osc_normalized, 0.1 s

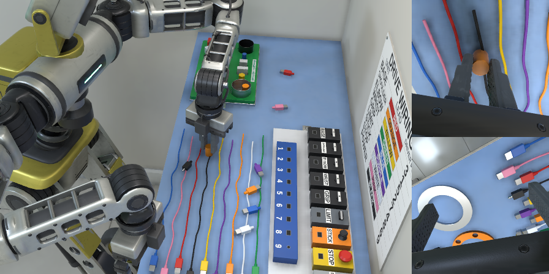R 381 -315 982, 0 0 -100, 0 100 0, 110. L 351 111 881, 0 0 -100, 99 -16 0, 19. Base. Camera 680 -759 1800, -26 68 -69, 93 36 0

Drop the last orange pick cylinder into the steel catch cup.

[0.000, 0.000, 0.000, 0.000, 0.000, 0.000, -1.00, 0.000, 0.010, 0.066, 0.000, 0.000, 0.021, 1.00, 0.000, 0.000, 0.000]
